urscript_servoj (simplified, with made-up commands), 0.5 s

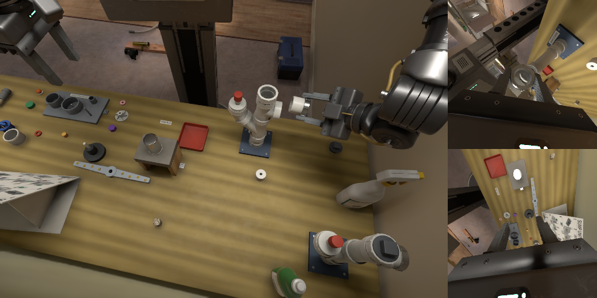R joints 135 21 -108 120 -68 36 109, 420 -140 403, 0 0 -100, 98 -18 0, 55. L joints 108 53 -136 89 -75 68 26, 375 371 237, -57 -63 -53, 77 -20 -60, 47. Torso joints 752. Base. Camera 746 179 723, -45 -2 -89, -4 100 -1
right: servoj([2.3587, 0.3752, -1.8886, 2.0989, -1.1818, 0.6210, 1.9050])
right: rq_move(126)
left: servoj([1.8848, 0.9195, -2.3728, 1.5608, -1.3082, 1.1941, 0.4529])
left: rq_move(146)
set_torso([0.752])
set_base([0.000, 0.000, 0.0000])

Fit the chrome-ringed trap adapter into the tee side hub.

left: servoj([1.7642, 0.8669, -2.3662, 1.4902, -1.2982, 1.1900, 0.5305])
left: rq_move(172)
set_base([0.000, 0.000, -0.0001])
